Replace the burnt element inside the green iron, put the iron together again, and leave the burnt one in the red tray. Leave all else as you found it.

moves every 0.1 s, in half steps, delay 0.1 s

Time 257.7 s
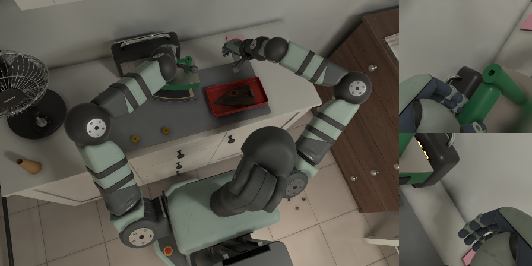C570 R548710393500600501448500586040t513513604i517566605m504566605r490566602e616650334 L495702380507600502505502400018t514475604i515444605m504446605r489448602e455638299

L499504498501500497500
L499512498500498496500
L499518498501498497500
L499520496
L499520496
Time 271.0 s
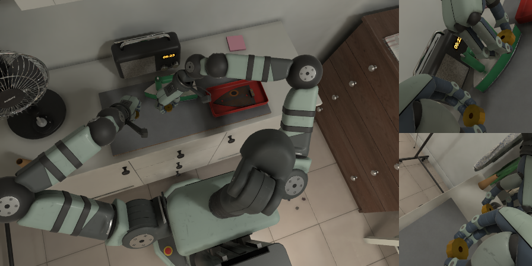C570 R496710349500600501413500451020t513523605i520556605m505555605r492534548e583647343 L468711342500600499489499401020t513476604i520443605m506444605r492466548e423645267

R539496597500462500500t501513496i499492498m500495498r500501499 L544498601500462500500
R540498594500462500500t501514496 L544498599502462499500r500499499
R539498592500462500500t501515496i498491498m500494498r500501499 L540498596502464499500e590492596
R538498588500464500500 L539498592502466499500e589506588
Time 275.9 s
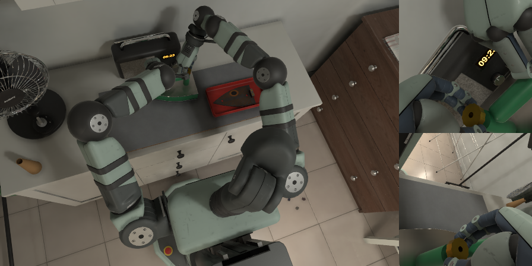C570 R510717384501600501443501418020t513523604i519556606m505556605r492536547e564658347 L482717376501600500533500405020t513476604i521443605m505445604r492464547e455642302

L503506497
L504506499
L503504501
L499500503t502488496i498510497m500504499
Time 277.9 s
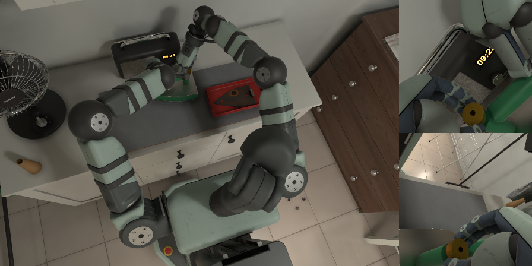C570 R510717384501600500443501418020t513523604i519556605m505556605r492536547e565658347 L482718376500600500533499405018t513475604i521443605m504446605r492464547e455642302

hold
R500502496t501507499i500494499m500497499 L499500498t501491498i498508498m501502499
R500504496t500502500i500498500m500499500 L500502500t500497500i499503500m500501500
Rt500500499i500501500m500501500 Lt500501500i500499500m500499500
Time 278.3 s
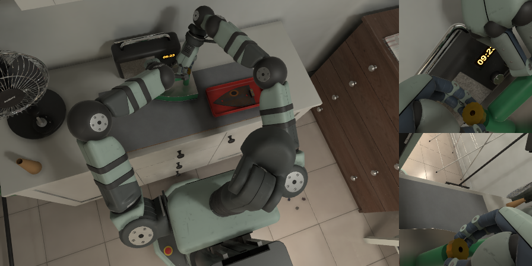C570 R510717383501600500443501418021t512523605i520556606m505556605r492536547e565658347 L482718376500600500532500405019t513476604i520443605m505446605r492464547e455642302

Rt500500499 L500500500
Rt500499500i500501500m500501500 Li500499500m500499500
Ri500501500m500501500 Lt500500499i500499500m500498500
Rt500497500i499504500m500504500 Lt500502500i500497500m500497500
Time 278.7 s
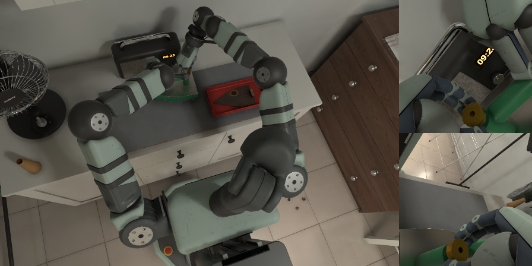C570 R510718383501600500443501418024t512521604i520558606m505557605r492536547e565658347 L482718377500600499533499405022t513478604i520441605m505445605r492464547e455642302

Rm500504500 Lt500503500i500497500m500497500
Rt501497500i500503500r500499502 Li500498500
Rr500499504 Lt500501500i500501500
Rt500502500i501497500m500498500r500498509 Lt500500501i499502500m501501500r500503509
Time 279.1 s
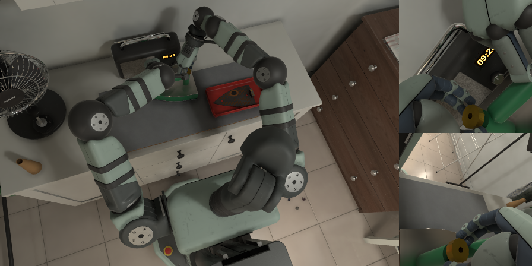C570 R510718383501600500443501418030t512518604i519561606m505561605r492535547e565658347 L482718377500600500533499405028t512480604i521438605m505442605r492464547e455642302

R499500496t500506500i500494500m500495500 L501498497t500497501i499505500m501504500
R499500496501502502500i500494500m500495500 L502498499i500505500
Rt500505500i500494500m500495500 Lt500495500i500505500m500499500
R501498497500502500500t500503499i500498499m500499499 L503498497500502500500t500499500i500501500m500501500
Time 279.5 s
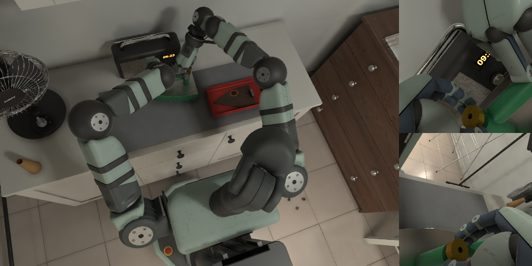C570 R509718383500600501443501418023t513521605i520557606m505557605r492534556e565658347 L482718377500600500533499405023t512479605i520443605m506444605r492467555e455642302

R500500496500504500500t501508498i499495498m500498499r500500498 L503500497500506500500t501493498i499502499m500503499r500500499
R500502496500514500500t501513496i499493498m500496498 L501500497500514500500t502489497i499505499m500507498r500500497
R501502497500548500500t501514496i499493498m500495498r500500497 L501500497500548500500t501490498i499505499m500506498
R501502497500586500500t502515496i499492498m500495498 L501500497502586499500e420526475
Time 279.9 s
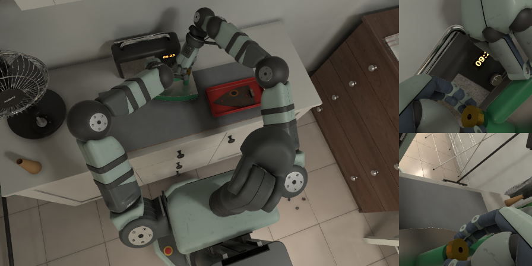C570 R509718383500600501435501424020t512522604i520556605m505555604r492534554e570656347 L483718377500600499524499403021t512477604i520443605m505444605r492466554e451643300

R500502496500604500500t502512497i499493498m500496499r500500498 L501498497502604499500r500500498
R500502496501606502500t503510498i499494499m500497500r500500498 L502498499502608499500r500500498
R501502497503606501500t503512497m500497499r500500498e578504496 L502498499502610499500r500500498
R501502497502608499500t504514496i499494498m500496498r500500498 L502498499502610499500
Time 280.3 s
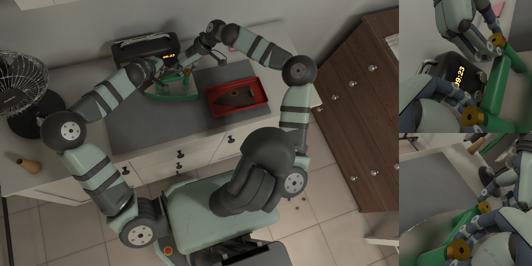C570 R510718383500600500401500488020t511522604i520555605m505555605r492534551e591655347 L482718377500600499451499413021t513478605i519444605m505445605r492466551e438649297

R501502497500608500500t504515496i499493498m500495498r500500498 L502500499502608499500t501490497i500504499r500500498
R501502497501608502500r500500498 L503500497502608499500t501488497
R499502498503608501500r500501498e457476493 L503500497502608499500t500487496i500505498m500505498r500499498
R499502496502608499500 L503500497500608500500t500485496i499506498m500506498
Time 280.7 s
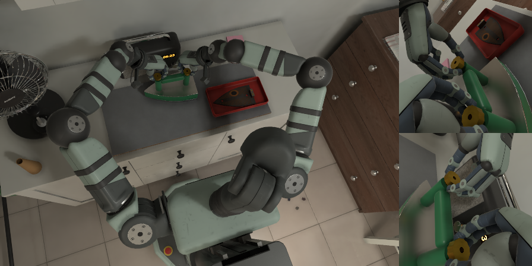C570 R510718383500600500422500562020t511523604i520555605m505555604r492534549e590650344 L482718377500600500404500473021t513478605i520444605m505445605r492466549e445654306

R499500496502608499500 L504500499500608500500r500499499
R499500498503602501500 L503500497501602502500t500486496r500499499
R499500498503566501500t505514496r500501499 L503500497501566502500
hold
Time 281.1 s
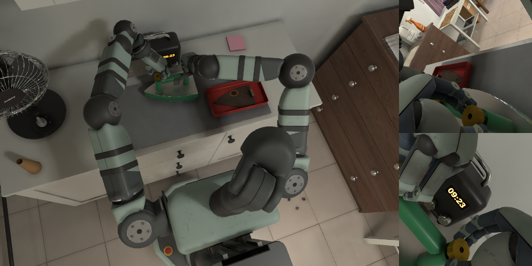C570 R510718383500600501483499599020t511523604i520555605m505555605r492535548e572646341 L483718377500600500411500545020t514477604i520444605m505445605r492465548e460664318

hold
Lt498488497i499505499r500499499
Rt503510498i499494499m500496499 Lt499490497i500504499m500504498
R499500498500496500500t501504499i500498499m500499499 L503500497500494500500t500497499i500501499m500501499r499500500
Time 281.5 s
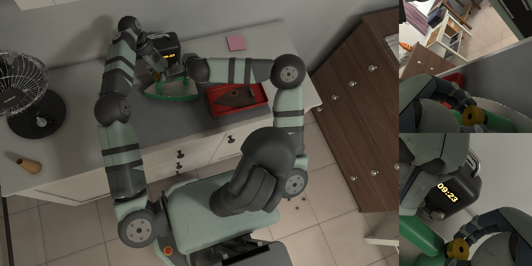C570 R510718383500600501488499599020t513523604i520555605m505555605r492536547e571645341 L483718377500600500413500549020t514477605i520444605m505445605r492464547e461665318

R499500498499484498500t500499500i500501500m500501500 L503500497500482500500t501500500i500499500m500499500r500501501
R499502498497448499500e558516517 L503500497500446500500t500501500
R499502498497410499500t500499500i500501500m500501500 L501498497500412500500i500499500m500499500
R501500497498392501500i500501500m500501500 L500496496500394500500i500499500m500498500
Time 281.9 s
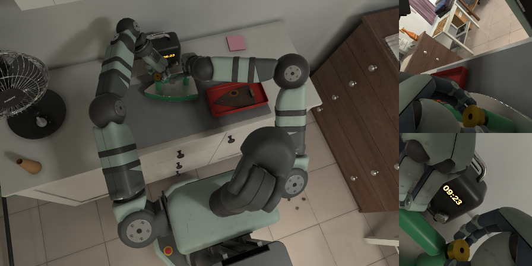C570 R509719383501600500463500593023t513521604i521556605m505557605r492536547e582648343 L483719377500600500403500524024t514480605i520443605m505444605r492465548e452658312

R501498497500390500500t500498500i500503500m500503500 L500496496500390500500t500502500i500497500m500497500e419472439
R501500497500390500500t500497500i500504500m500504500 L500498496500390500500t501503500m500496500
R500500500500388500500 L499498496500390500500
R500500500498388501500m500501500r500499503 L499498498500390500500t500501500m500498500r500500502
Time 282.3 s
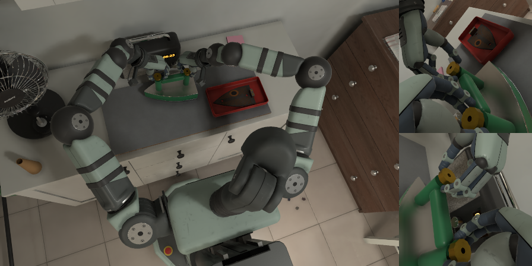C570 R509718383501600500407501538028t513519604i521560605m505560605r492536547e593654346 L483719377500600499415499447029t514482605i520440605m505441605r492465548e438652299

R502498499500388500500r500499504 L500498500500390500500t499500500r500501505
R501498497500390500500i499500500r500499505 L500500500500390500500i500499500
R500498496500388500500r500499505 L499500498500388500500r500501505
R500498496497390499500m500501500r500499504 L499500498500390500500e582476535
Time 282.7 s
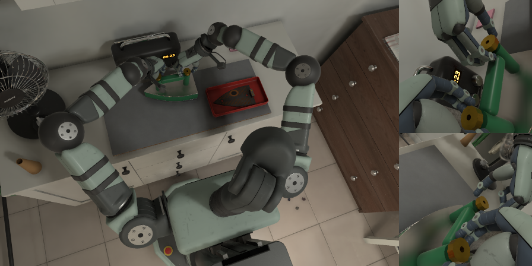C570 R510718384500600501409501458030t513518604i520561605m505560605r492534552e579655348 L483719377500600499480499402031t513483605i520439605m506439605r492466552e443645298

R500496496499398498500 L499498498501398502500
R500496496500434500500 L500498500501434502500r500500501
Rr500500501 Lr500500501
hold
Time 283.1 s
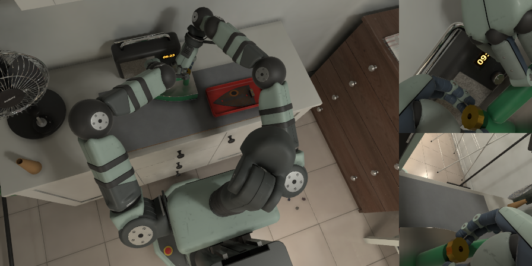C570 R510718384500600501448501414031t513518604i520561605m505561605r492533555e563659347 L482718377500600500538500408031t513483605i520439605m506439605r492466555e456643303

L500500496500500500500
hold
hold
hold
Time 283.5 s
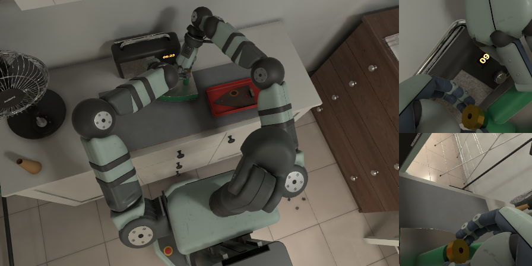C570 R510718383500600501448500415031t513518604i520561605m505561605r492533555e563659347 L482719377500600500538500408031t513483605i520439605m506439605r492466555e457643304

hold
L501500497
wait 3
Rt500503500i500496500m500497500 Lt499496500i500503500m500503500
Rt500505500i500495500m500496500 Lt499494499i500504500m500504500
Ri500495500m500496500 L501498497500502500500t500494500m500504500
R501498497500502500500t500504500i500495500m500496500 Lt500495500i500504500m500504500
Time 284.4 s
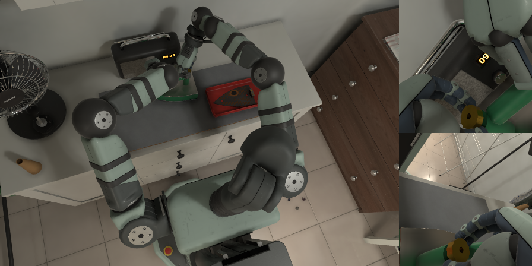C570 R510718383500600501448500415024t513520604i520557606m505558605r492533555e563659347 L482719377500600500538500407024t512478604i520442605m505442605r492466555e457643304

R501498497500504500500t500499500i500499500m500496501 L501498497500504500500t500501500i500504500m500499500
R501498497500514500500t500501499i500498499m500501500 L501498497500514500500i500502500m500499500
R501500497500548500500t500507498i500496498m500499499r500500499 L501500497500550500500t501494499m500503499
R501500497500584500500t501513497i499493498m500497498r500500497 L501498497500588500500t501488497i499504499m500506498r500500498e412524471
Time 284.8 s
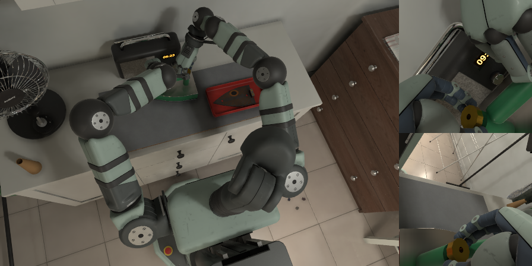C570 R510719383500600500435500424023t512521604i520556605m506557605r492533555e568657347 L483719377500600499522499403023t513479604i520443605m505442605r492466555e452643302

R500498496502600499500t502515496i499492498m499494498 L499498498502606499500t501488497
R499498496503602501500t502509498i499495499m500497499e599504503 L500498500501610497500t500490498r500500497
R499498498503604501500r500500498 L500496500502612499500
R501500497501604502500t504511498m500497499r500500498 L500496500502612499500t499488497i499504499m500506499r500500498
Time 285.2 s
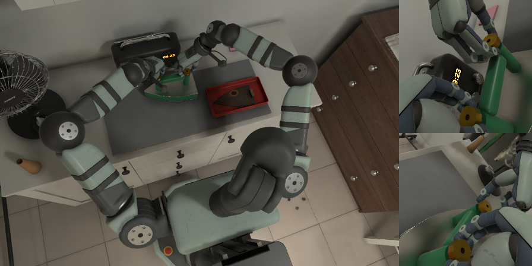C570 R510718383501600501401501489020t511522604i520554605m505556605r492534552e589656347 L483719377500600499446499416021t514477605i520444605m505444605r492466553e437650297

R501498497501604502500t504512498i499495499m500496499r500500498 L500498500502612499500t499486496i499505498m500506498r500500498
R501498497501606502500t504513496i499494498m500495498r500500498e506488493 L502498499502612499500r500500498
R499498498503606501500t504513497i499493498r500500498 L502498499502612499500r500500498
R499500498502604499500r500500498 L503498501500612500500r500500498
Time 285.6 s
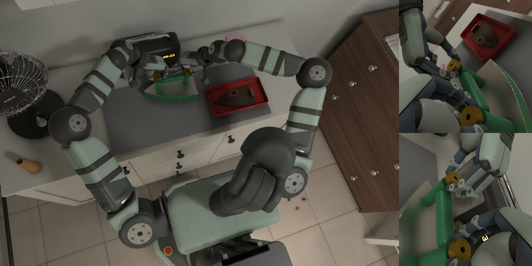C570 R510718383500600500421500561020t512523604i521555605m505556605r492534550e592653345 L482719377500600500402500481020t514477605i520444605m505444605r492466550e444655306

R499498498502604499500t504512497i498492498r500501498 L502498499500610500500t498486496r500499498
R499498498503598501500 L504498499500604500500
R499496498503562501500e431490492 L504498499500566500500
R499498498502524499500 L505498496501526502500t497487496r500499499
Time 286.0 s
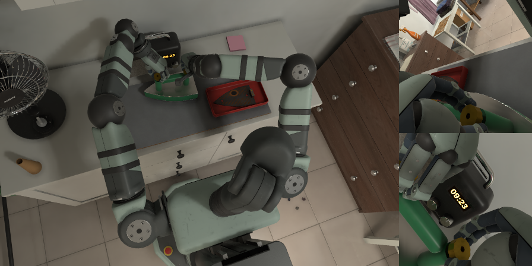C570 R510718383500600501473499596020t512523604i520555605m506556605r492534548e577647343 L482719377501600500412501548020t514476604i520443605m506444605r492465548e460664318

Rr500501499
hold
Rt502509498i499494499m500496499 L506498498498498501500t498490497i500504499m500505498
R501498497500494500500t501503499i500498499m500499499 L506498498498492501500t500497500i500501500m500502500
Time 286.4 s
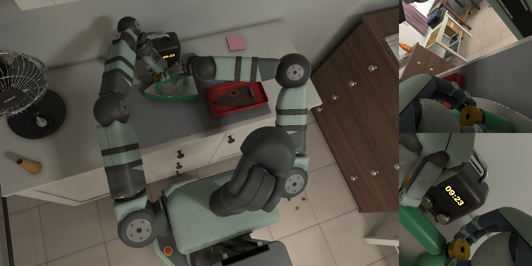C570 R510719383501600501475499597020t513523604i520555605m506556605r492535547e576647343 L482719377500600500413500550020t513476604i520444605m506443605r492465548e461664318

R501498497500482500500t500499500i500501500m500501500r500499501 L506498498500482500500t501500500i500499500m500499500
R499500498498450501500 L506498498500446500500t500501500
R499500498497416499500i500501500m500501500 L504498499500410500500i500499500m500499500
R503500497497400499500t500499500i500501500m500501500 L502496495498392501500t500500499i500499500m500498500
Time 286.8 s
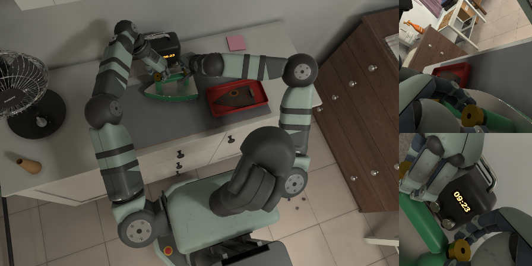C570 R509719383501600500443500582024t513521604i520557605m505557605r492534548e586649344 L483719377500600500401500515024t513479605i520443605m506443605r492465548e452658312

R502498499500396500500t500498500i500503500m500503500e561540515 L502496495498390501500t500501500i500497500m500496500e419474439
R500498500500396500500t500497500i500503500m500504500 L501496497500390500500t501501500m500497500
R500500500498396501500m500502500 L499498498501390502500i500499500
R501500497498394501500i500502500r500500502 L499498498501390502500i500501500
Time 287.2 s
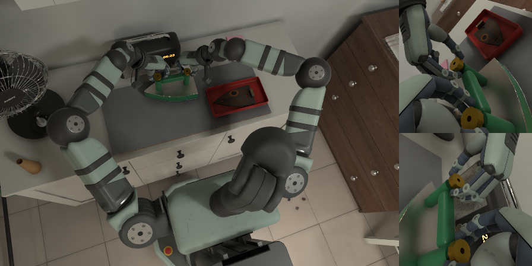C570 R509718383501600500402501521029t513519604i520560605m505561605r492534548e593656347 L483719377500600499421500438029t513481605i520440605m506439605r492465548e437653299

R501498497500394500500t500499500r500499504 L499500498500390500500t500501500i500501500r500501502
R501498497500396500500r500499505 L500498500500390500500i500499500r500501504
R501498497500396500500r500500505 L500498500500390500500t499501500r500501505e555474522
R500498496500396500500 L500500500500390500500t499501500r500501505
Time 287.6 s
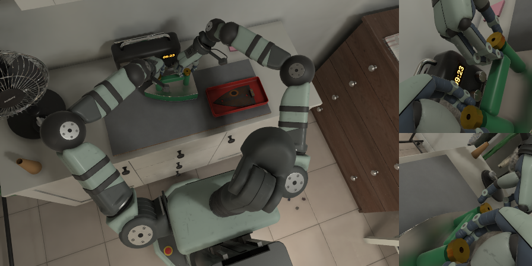C570 R510718383500600501415501447030t513518604i520561606m505561605r492533553e578656348 L482719377500600499489499401030t513482605i520440605m506439605r492466551e443647299

R499496496499402498500r500500502 L501502497500396500500r500501504
R500496496499438498500 L501498497503434501500
Rr500500501
L499498498500496500500
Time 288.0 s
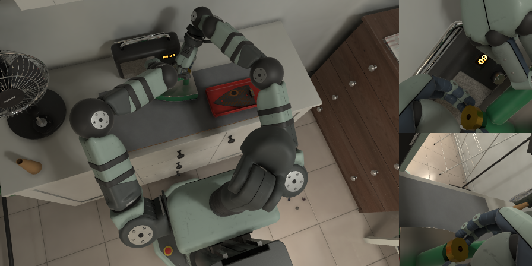C570 R509718384500600501448501414030t513518604i520561606m505561605r492534555e562659347 L482719377500600500538501408030t513482605i520439605m506439605r492467555e456644304

R500498496500500500500
hold
R501500497 L501500497
Rt500501500i500498500m500499500 Lt500497500m500502500
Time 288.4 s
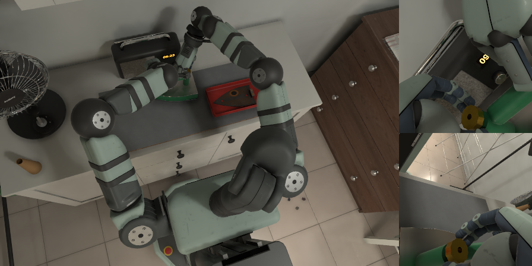C570 R509718383500600501449501414030t513518604i520561606m505561605r492534555e562659347 L482719377500600500538500408030t513482605i520439605m506439605r492467555e456644304

Rt500505500i500494500m500496500 Lt500494500i500504501m500505500
R501498497500502500500
Rt500504500i500494500m500496500 Lt500495500i500504500m500505500
R501500497500502500500t500499500i500499500m500496501 L499498498500502500500t500499500i500503500m500501500
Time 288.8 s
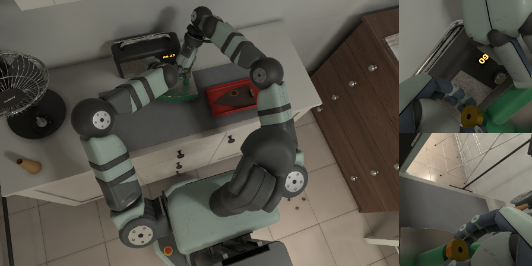C570 R509718383500600501448501415023t513521605i520556606m505557605r492534555e562659347 L482719377500600500538500408023t513478605i520443606m506443606r492467555e456644304

R500500496500504500500t500502499i499497499m499500500 L499498498500504500500t500495498i500503499m500502499
R501500497500514500500t501508498i499495498m500498499r500500499 L501500497500514500500t500490497i499505499m499504498r500499498
R501500497500548500500t501514497i499493498m500496498r500500497 L501500497500550500500t500489497m499505498r500500497
R501500497500584500500t502515496i499493498m500495498 L499498498500588500500
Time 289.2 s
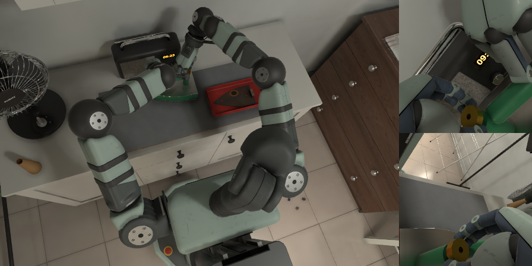C570 R509718383501600500435501424021t512522604i520555605m505555605r492534554e567657347 L483719377500600499522499403021t513477604i520444605m505443605r492466553e451644302

R500500496501604502500i499492498 L499496498502608499500r500500498e411536469
R500500496503606501500t503512497i499493498r500500498 L499496498502610499500t500489497i499505498m500505498r500500498
R500500496502606499500t504514496i499493498r500500498e588512501 L500496500502612499500t500487496i499506498m500506498r500500498
R500500496500608500500r500500498 L502496499502612499500t500486496i499507498m500507498r500500498
